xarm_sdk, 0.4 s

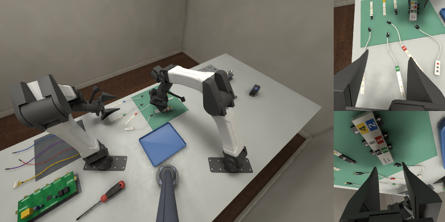R 371 45 44, -14 43 -89, -98 -18 7, 47. L 354 288 103, 41 -74 -53, -91 -33 -25, 75. Camera -87 1 634, 59 1 -81, 2 -100 0
right.set_servo_cartesian([370.9, 45.0, 44.3, 175.7, 26.9, -81.5])
right.set_gripper_position(533)
left.set_servo_cartesian([354.0, 288.4, 103.3, -155.3, -53.9, -90.6])
left.set_gripper_position(850)

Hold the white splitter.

right.set_servo_cartesian([377.4, 55.5, 36.7, 178.6, 26.4, -72.1])
